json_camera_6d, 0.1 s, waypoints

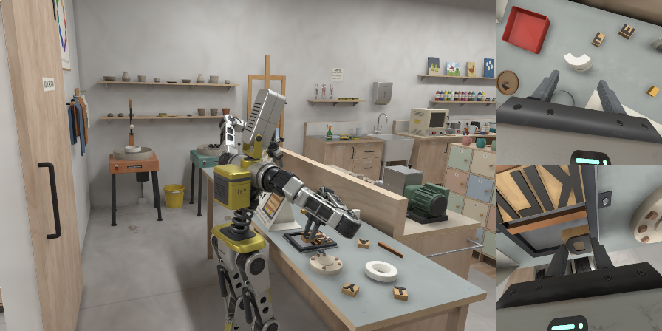R 284 325 1607, -37 93 9, 35 22 -91, 42. L 193 -17 2218, 27 74 61, 48 45 -75, 70. Base. Camera 745, 2 -97 -23
{"right": {"position": [0.284, 0.325, 1.607], "rotation": [0.860, 0.302, 0.411, 0.355, 0.224, -0.908], "gripper": 0.042}, "left": {"position": [0.193, -0.017, 2.218], "rotation": [0.832, -0.501, 0.238, 0.484, 0.446, -0.753], "gripper": 0.070}, "base": [0.000, 0.000, 0.000]}

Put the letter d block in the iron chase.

{"right": {"position": [0.286, 0.331, 1.608], "rotation": [0.860, 0.300, 0.412, 0.356, 0.225, -0.907], "gripper": 0.033}, "left": {"position": [0.194, -0.017, 2.218], "rotation": [0.830, -0.505, 0.237, 0.484, 0.441, -0.756], "gripper": 0.070}, "base": [0.000, 0.000, 0.001]}
